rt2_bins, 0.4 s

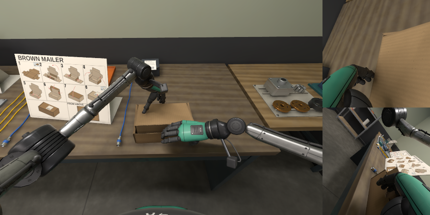R 357 -64 61, 23 33 -92, -4 94 33, 96, tips 15 -12 123, 21 106 124, 4 106 126, -13 107 121, -26 100 103. L 520 33 93, -16 21 -96, -71 65 26, 96, tips 17 14 122, 21 -107 124, 4 -106 125, -13 -106 121, -28 -104 102. Base. Head 0 46. Camera 94 -1 550, 67 0 -74, 0 -100 0

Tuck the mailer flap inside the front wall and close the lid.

0 104 128 135 128 128 128 0 128 128 128 128 128 128 128 128 128 128 128 128 128 128 128 128 129 123 113 111 129 13 128 127 128 127 128 128 128 128 128 128 128 128 128 128 128 128 128 128 128 128
